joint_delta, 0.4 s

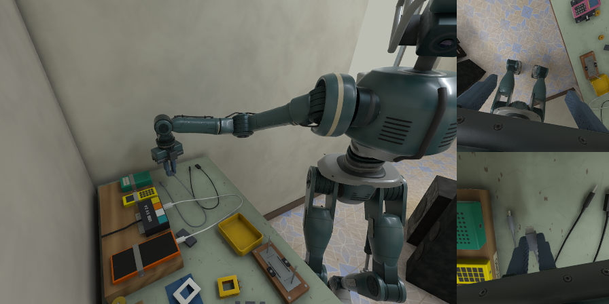R joints -44 49 77 68 54 -99 64, 43 -751 840, -1 -1 -100, -80 60 0, 15. L joints 129 14 -90 91 -52 98 -100, 353 -4 1187, 0 0 -100, 0 -100 0, 110. Torso joints 372. Base. Camera 686 -413 1343, -85 -13 -51, -16 99 0

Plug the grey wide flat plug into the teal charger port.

R509513424660557463353485 B500500500
